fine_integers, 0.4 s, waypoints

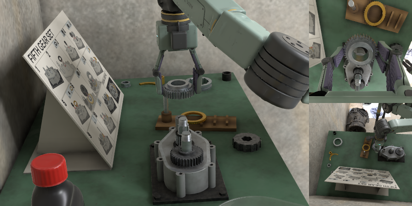R 644 98 139, 1 0 -100, -85 -53 0, 73. Base. Camera 218 1015 527, 43 -81 -39, -89 -45 -5
64370,9830,13918,27492,-15190,111,7263,0,0,0

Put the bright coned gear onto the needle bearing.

58444,21225,14473,26633,-16692,27,6466,-21,0,4
